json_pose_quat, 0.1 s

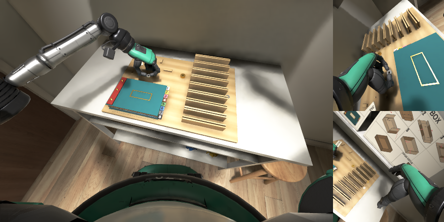R 412 -268 413, 0 0 -100, 100 0 0, 96, tips 15 -12 123, 21 106 124, 4 106 125, -13 107 122, -28 104 102. L 525 91 63, 0 0 -100, -4 100 0, 4, tips 18 -32 107, 18 -60 108, 7 -43 65, -10 -41 59, -21 -40 53. Base. Head 1 52. Camera 131 2 446, 49 1 -87, 2 -100 0
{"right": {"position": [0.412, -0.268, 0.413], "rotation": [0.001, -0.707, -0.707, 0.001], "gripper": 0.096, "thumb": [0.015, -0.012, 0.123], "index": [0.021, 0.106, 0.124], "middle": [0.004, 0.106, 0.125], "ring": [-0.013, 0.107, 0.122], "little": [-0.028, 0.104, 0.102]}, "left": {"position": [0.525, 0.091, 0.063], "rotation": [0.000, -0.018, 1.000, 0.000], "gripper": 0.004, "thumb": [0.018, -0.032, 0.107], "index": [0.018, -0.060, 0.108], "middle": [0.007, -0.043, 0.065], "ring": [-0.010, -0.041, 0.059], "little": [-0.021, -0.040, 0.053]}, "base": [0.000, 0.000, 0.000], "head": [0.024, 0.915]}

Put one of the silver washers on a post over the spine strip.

{"right": {"position": [0.413, -0.268, 0.413]}, "left": {"position": [0.518, 0.138, 0.067], "rotation": [-0.003, -0.017, 1.000, 0.001], "gripper": 0.000, "thumb": [0.018, -0.036, 0.104], "index": [0.019, -0.054, 0.106], "middle": [0.007, -0.044, 0.065], "little": [-0.021, -0.041, 0.053]}, "head": [0.025, 0.914]}
